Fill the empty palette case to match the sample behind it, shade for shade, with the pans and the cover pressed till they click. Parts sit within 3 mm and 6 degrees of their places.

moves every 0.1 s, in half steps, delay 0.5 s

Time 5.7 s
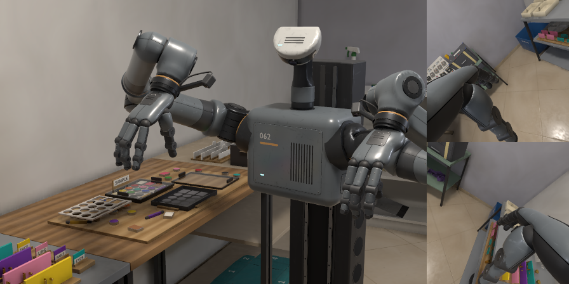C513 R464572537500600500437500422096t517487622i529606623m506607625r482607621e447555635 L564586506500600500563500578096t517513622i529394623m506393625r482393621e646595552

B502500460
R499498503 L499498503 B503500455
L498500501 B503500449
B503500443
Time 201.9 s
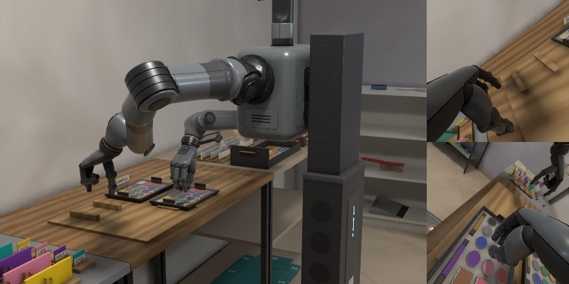C513 R469640711498600499453498412012t517534623i525562625m506562624r487540566e563590762 L410623645500600501591501458046t517496624i527411625m506456575r487460567e461538556

R500448507500512500500t500484500i502516500m500516500
R504442517500524500500t500484500i501516500m500516500
R509448535500532500500i501510500
R513460549500536500500
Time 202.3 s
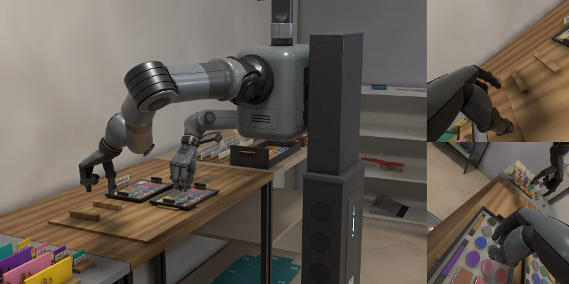C513 R469639711499600498452498412018t516530624i525564625m506564625r487540567e563590762 L410623645500600501591501458046t517496624i527411625m506456575r487460567e461538556

R516474557500536500500
R515484562500536500500
R515492565500534500500
R516496567500534500500
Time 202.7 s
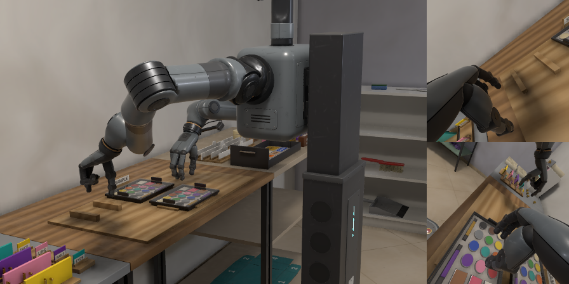C513 R469627713498600499442498419054t516512624i527582625m506582625r487540567e566587764 L410623645500600501591500458046t517496624i527411625m506456575r487460567e461538556

R517500565502536499500
R516500564502536499500
R516500564500536500500
R517500565500534500500
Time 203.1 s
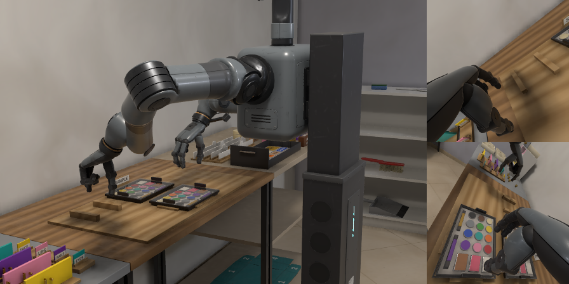C513 R473622727498600499422497438060t516509624i527585625m506585625r487540567e576583766 L410623645500600501591501458046t517496624i527411625m506456575r487460567e461538556

R517500565500534500500
R516500567502536499500
R517502565502536499500
R517502565500536500500
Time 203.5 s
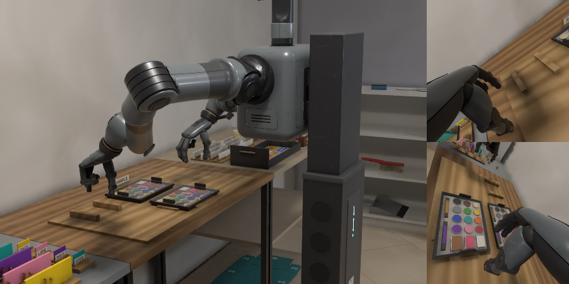C513 R476622739498600499409498458060t516509624i527585625m506585625r487540567e587580765 L410623645500600501591501458046t517496624i527411625m506456575r487460567e461538556

R516500564500536500500e518510483
R515500565502536499500
R515500565502536499500
R516500564500534500500
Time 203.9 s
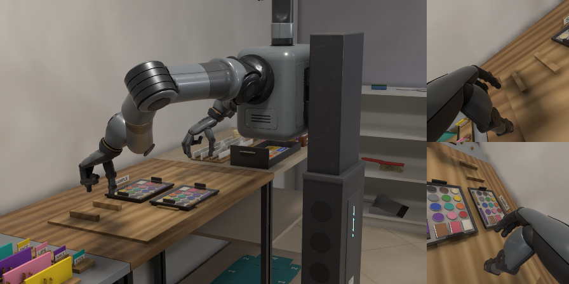C513 R480622754498600499401498484060t516509624i527585625m506585625r487540567e594578763 L410623645500600501591501458046t517496624i527411625m506456575r487460567e461538556

R516500564500534500500
R517500565502536499500
R517500565502536499500
R516500564502534499500
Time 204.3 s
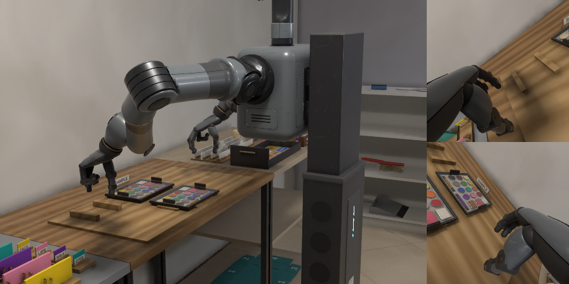C513 R484622770498600500401498516060t516509624i527585625m506585625r487540567e598580760 L410623645500600501591501458046t517496624i527411625m506456575r487460567e461538556

R513500559501528502500
R511498548501520502500
R508498526502510499500
R503500508
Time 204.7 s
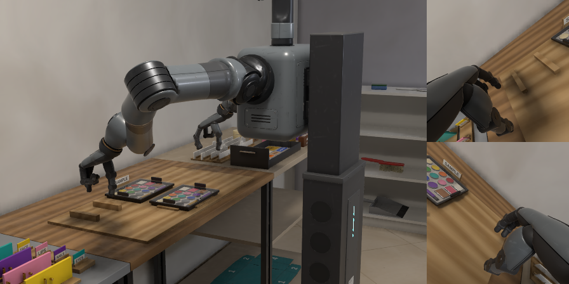C513 R488622785498600500409498542060t516509624i527585625m506585625r487540567e599581758 L410623645500600501591501458046t517496624i527411625m506456575r487460567e461538556

hold
R499500498500500500500
hold
hold
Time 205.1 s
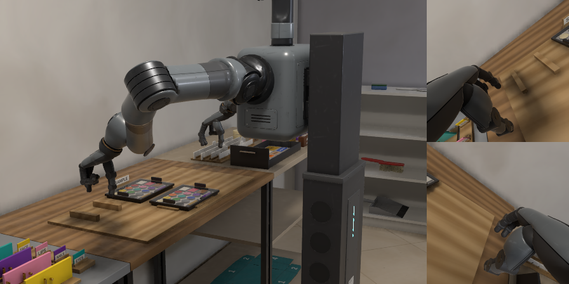C513 R490622796498600500419498558060t516509624i527585625m506585625r487540567e599583757 L410623645500600501591501458046t517496624i527411625m506456575r487460567e461538556

hold
hold
hold
hold
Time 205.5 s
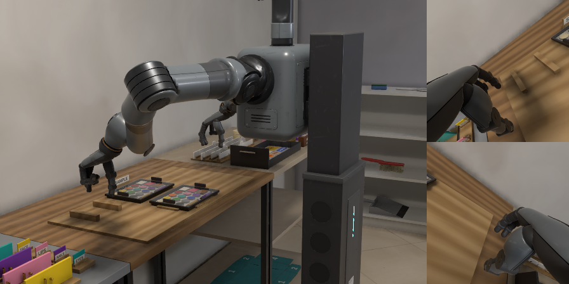C513 R490622797498600501419498558060t516509624i527585625m506585625r487540567e598583757 L410623645500600501591501458046t517496624i527411625m506456575r487460567e461538556

hold
hold
hold
hold
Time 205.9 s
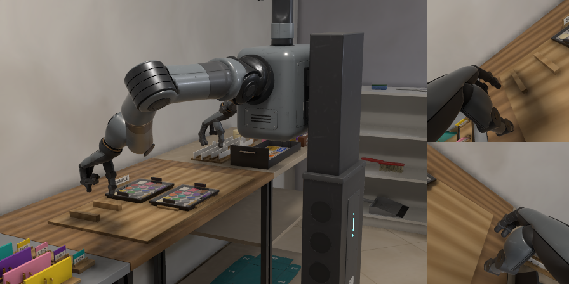C513 R490622797498600501419498558060t516509624i527585625m506585625r487540567e598583757 L410623645500600501591501458046t517496624i527411625m506456575r487460567e461538556

done
